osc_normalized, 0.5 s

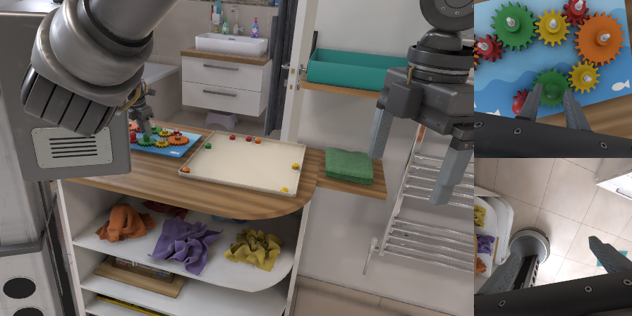R 477 -435 414, 0 0 -100, 0 -100 0, 110. L 191 566 66, 21 12 -97, 50 -87 0, 34. Base. Camera 140 -755 619, 28 85 -45, 96 -28 6

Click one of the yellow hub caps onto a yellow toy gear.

[0.000, 0.000, 0.000, 0.000, 0.000, 0.000, -1.00, 0.406, -0.427, 0.132, -0.032, 0.053, 0.129, 0.38, 0.000, 0.000, 0.000]
